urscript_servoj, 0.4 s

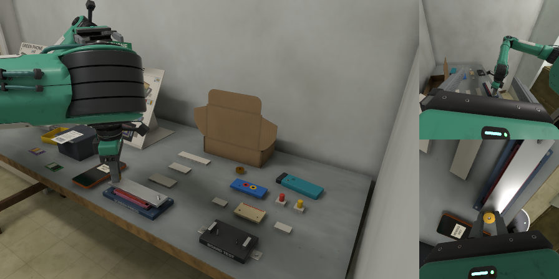R joints 95 31 -115 110 -94 68 105, 510 -109 53, 0 0 -100, -44 -90 0, 25. L joints 46 32 -12 96 118 -80 134, 605 173 380, -1 -100 -8, -100 1 -2, 110. Torso joints 623. Camera 317 -842 517, 52 73 -44, 82 -57 1
servoj([1.6585, 0.5411, -2.0022, 1.9266, -1.6400, 1.1842, 1.8402]) # right
rq_move(197) # right
servoj([0.8021, 0.5509, -0.2123, 1.6685, 2.0603, -1.4002, 2.3356]) # left
rq_move(0) # left
set_torso([0.623])

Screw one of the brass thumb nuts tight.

servoj([1.6648, 0.5438, -1.9950, 1.9320, -1.6307, 1.1922, 2.7039]) # right
rq_move(255) # right
servoj([0.8156, 0.5513, -0.2136, 1.6664, 2.0620, -1.4009, 2.3466]) # left
set_torso([0.616])
